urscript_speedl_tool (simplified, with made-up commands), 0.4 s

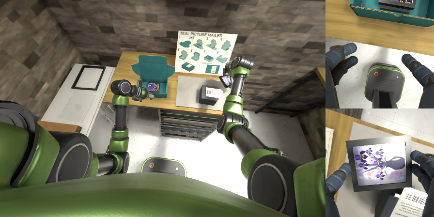R 463 696 586, 27 96 5, 26 -3 -97, 94, tips 0 -54 146, 12 56 147, -12 57 147. L -119 679 422, 1 94 34, 100 0 -3, 71, tips 0 45 145, 12 -44 146, -12 -43 146. Base. Camera 815, 0 89 46, 100 0 0

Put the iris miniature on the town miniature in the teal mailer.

right: speedl(in_tool([0.001, -0.001, -0.003, 0.00, 0.00, 0.00]), a=5)
right: rq_move(96)
right: set_thumb([0.000, 0.000, 0.000])
right: set_index([0.000, 0.000, 0.000])
right: set_middle([0.000, 0.000, 0.000])
left: speedl(in_tool([0.000, 0.000, 0.000, 0.00, 0.00, 0.00]), a=5)
left: rq_move(111)
left: set_thumb([0.000, 0.000, 0.000])
left: set_index([0.000, 0.000, 0.000])
left: set_middle([0.000, 0.000, 0.000])
set_base([0.000, 0.000, 0.000])
